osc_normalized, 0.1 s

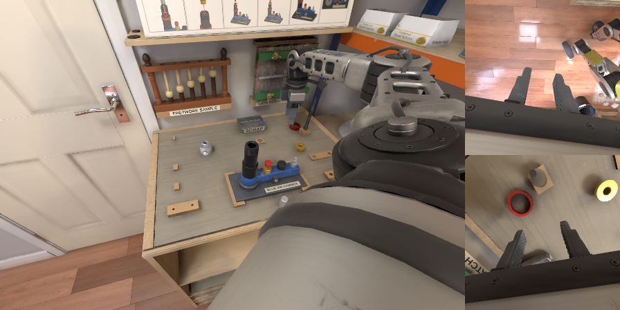R 329 -669 80, -5 -3 -100, -61 79 1, 55. L 310 309 239, 0 0 -100, -71 -70 0, 35. Base. Head -49 44. Camera 94 -62 466, 47 -54 -69, -75 -66 0

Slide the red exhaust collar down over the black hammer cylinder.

[-0.014, -0.097, -0.044, -0.002, 0.007, -0.081, 0.00, 0.000, 0.000, 0.000, 0.000, 0.000, 0.000, 0.36, 0.000, 0.000, 0.000, 0.000, 0.000]
